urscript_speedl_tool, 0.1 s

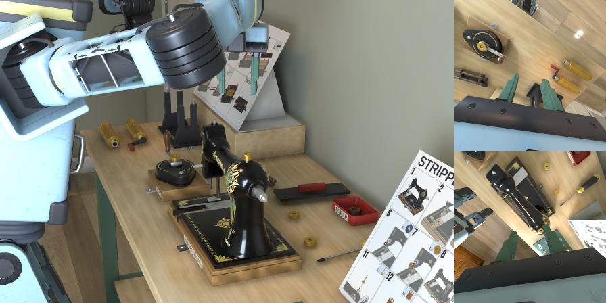R 19 345 1270, -1 100 0, 99 0 -11, 50. L -230 458 1744, 1 100 0, -60 0 80, 44. Base. Camera 696, 0 35 94, 100 0 0

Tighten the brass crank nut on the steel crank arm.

speedl(in_tool([0.000, 0.000, 0.000, 0.00, 0.00, 0.00]), a=5) # right
rq_move(138) # right
speedl(in_tool([-0.013, 0.088, -0.040, 0.00, -0.04, -0.63]), a=5) # left
rq_move(152) # left
set_base([0.000, 0.000, 0.00])
